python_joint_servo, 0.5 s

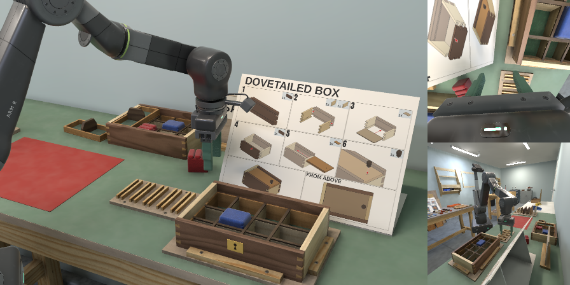R joints -20 44 68 0 68 54, 626 140 947, 0 0 -100, -56 -83 0, 63. Torso joints 431. Base. Camera 284 -919 1504, 28 86 -42, 95 -32 -2
arm.servo_j([-0.355, 0.771, 1.190, -0.003, 1.181, 0.948])
arm.gripper.move(0.063)
torso.move(0.431)
base.move(0.000, 0.000, 0.000)

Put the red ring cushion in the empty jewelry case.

arm.servo_j([-0.545, 0.891, 0.976, 0.000, 1.277, 0.993])
arm.gripper.move(0.067)
